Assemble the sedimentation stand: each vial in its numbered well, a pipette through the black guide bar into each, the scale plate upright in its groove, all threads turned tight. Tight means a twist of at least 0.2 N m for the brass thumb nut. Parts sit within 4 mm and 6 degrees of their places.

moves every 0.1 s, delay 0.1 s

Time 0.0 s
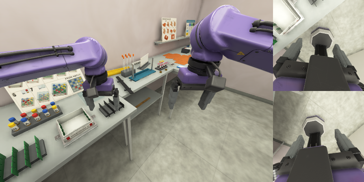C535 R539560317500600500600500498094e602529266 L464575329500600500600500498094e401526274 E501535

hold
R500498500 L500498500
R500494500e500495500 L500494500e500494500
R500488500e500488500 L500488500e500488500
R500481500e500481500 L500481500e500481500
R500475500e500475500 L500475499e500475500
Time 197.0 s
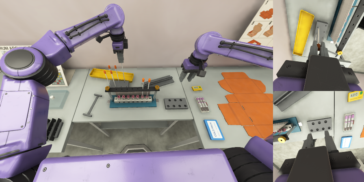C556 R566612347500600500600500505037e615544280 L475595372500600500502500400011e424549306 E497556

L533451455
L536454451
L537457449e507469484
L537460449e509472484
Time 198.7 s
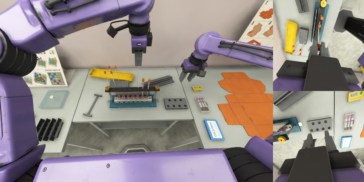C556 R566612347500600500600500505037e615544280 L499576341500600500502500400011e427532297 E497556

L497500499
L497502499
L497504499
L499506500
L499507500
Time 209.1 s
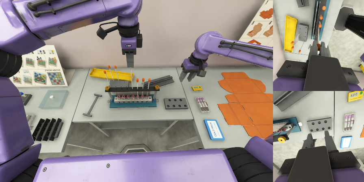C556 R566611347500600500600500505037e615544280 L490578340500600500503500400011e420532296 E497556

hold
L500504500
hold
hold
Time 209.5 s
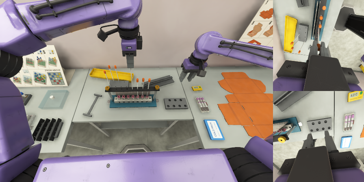C556 R566611347500600500600500505037e615544280 L490579340500600500503500400011e420532296 E497556

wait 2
L500505499e497505503
L500512499
L500526500
L501538500
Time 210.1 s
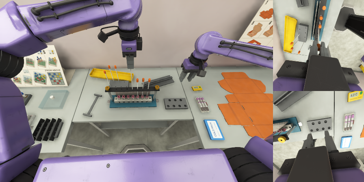C556 R566612347500600500600500505037e615544280 L490581340500600500503500400011e419534297 E497556

L501548500500500501500e495520511
L501551500e495522511
L500547500e496522511
L500541500
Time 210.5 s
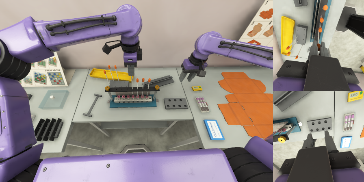C556 R566612347500600500600500505037e615544280 L491595340499600500503500400011e418540300 E497556

L500532499
L500524499
L500516499
L500509500
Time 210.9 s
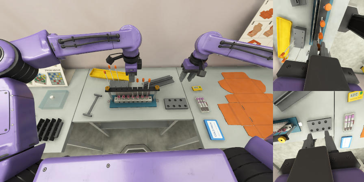C556 R566611347500600500600500505037e615544280 L491605340499600500503500400011e417544302 E497556

hold
hold
hold
hold
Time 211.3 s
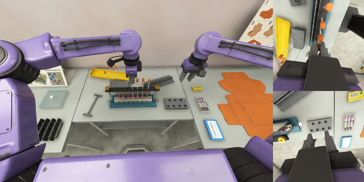C556 R566612347500600500600500505037e615544280 L491607340499600500503500400011e417544302 E497556

L500500500500500500509
hold
hold
hold
L500496500
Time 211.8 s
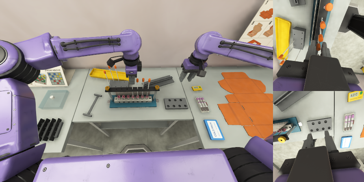C556 R566612347500600500600500505037e615544280 L491607340499600500503500400020e417544302 E497556

L500490500
L498480502
L495470505e499490495
L487467516
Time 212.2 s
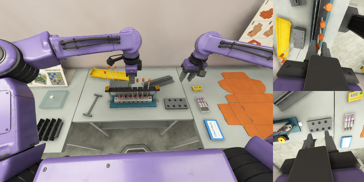C556 R566612347500600500600500505037e615544280 L491604341499600500503500400020e417542301 E497556

L475473530
L465484545500500500505
L457495555e493514504
L453503559e495520507
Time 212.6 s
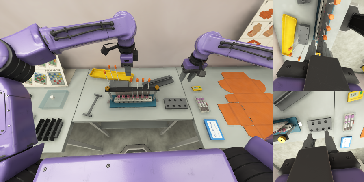C556 R566612347500600501600500505037e614544280 L485596348499600500503500400025e416542301 E497556

L451508560500500499500
L454514556
L460521549
L470527537
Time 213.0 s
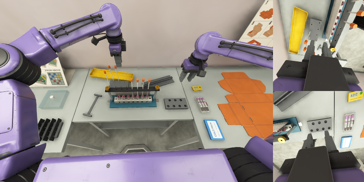C556 R566612347500600500600500505037e615544280 L469598368500600499503499400025e416549304 E497556

L481529524
L490525513
L496517505
hold
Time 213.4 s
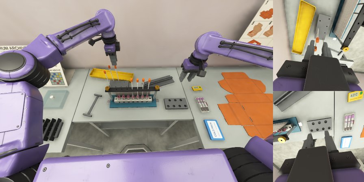C556 R566612347500600500600500505037e615544280 L463606375500600499503499400025e417554305 E497556

L500504500
hold
hold
hold
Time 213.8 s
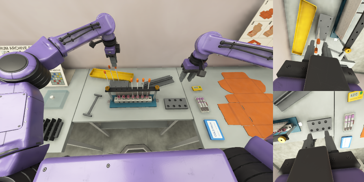C556 R566612347500600500600500505037e615544280 L463608376500600500503500400025e416554306 E497556

hold
L500506499
L500512498e496508501
L500520497
L500523498
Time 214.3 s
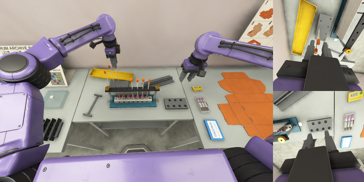C556 R566612347500600500600500505037e615544280 L463610375500600500503500400025e416556306 E497556

L500519499
L499512500
L500506500
hold
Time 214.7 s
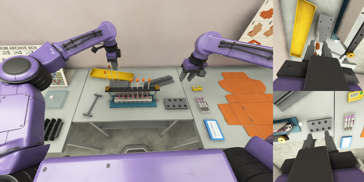C556 R566612347500600500600500505037e615544280 L463615375500600500503500400025e415558306 E497556

hold
L500500500500500500483
hold
hold
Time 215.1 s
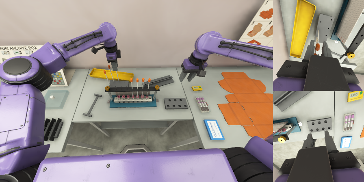C556 R566612347500600500600500505037e615544280 L463616375500600500503500400011e415558306 E497556

hold
L500499500
L500494499
L500486499
L500471499
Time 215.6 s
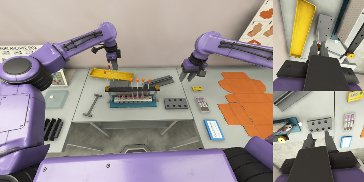C556 R566612347500600500600500505037e615544280 L463614375500600500503500400011e415557306 E497556

L500457499e504483496
L503445494e504477494
L508441486e503474492
L515441474
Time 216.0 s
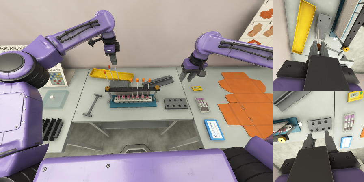C556 R566612347500600500600500505037e615544280 L464600374500600500503500400011e416551305 E497556

L521445463
L526449454
L528453449
L529456447e497469481
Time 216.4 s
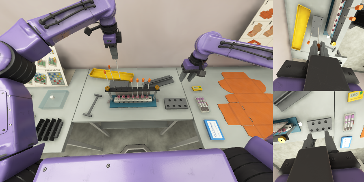C556 R566612347500600500600500505037e615544280 L471584362500600500503500400011e415541300 E497556

L528460447
L527467450
L524476456
L519492466
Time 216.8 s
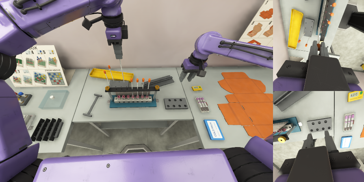C556 R566612347500600500600500505037e615544280 L479572346500600500503500400011e415532294 E497556

L513506476
L507513486
L503514494
L501510498
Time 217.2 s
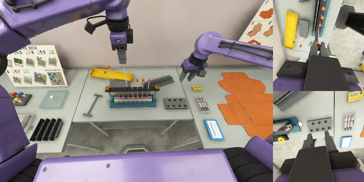C556 R566612347500600500600500505037e615544280 L483574340500600500503500400011e414531293 E497556

hold
hold
hold
hold
hold
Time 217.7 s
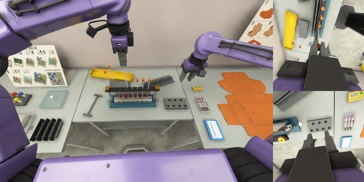C556 R566612347500600500600500505037e615544280 L483576340500600500503500400011e414531293 E497556

L499501499
L498502499e496504502
L498503499
L498505499
L499506500
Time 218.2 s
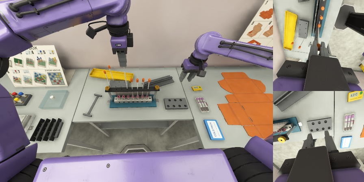C556 R566612347500600500600500505037e615544280 L482577340500600500503500400011e413532294 E497556

L500506500
L500506500
L500506500
hold
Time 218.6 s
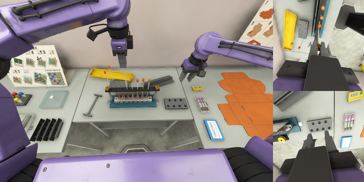C556 R566612347500600500600500505037e615544280 L482579340500600500503500400011e412533294 E497556

L500503500
hold
hold
hold
L500505500
